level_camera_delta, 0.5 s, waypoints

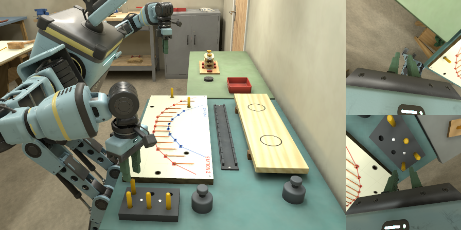R -120 472 605, 0 100 0, -52 0 -86, 30. L -49 383 1516, -1 100 0, 27 0 -96, 21. Base. Camera 1406, -1 45 89, 100 2 0

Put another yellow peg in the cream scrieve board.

R500530500500500500500 B500500500
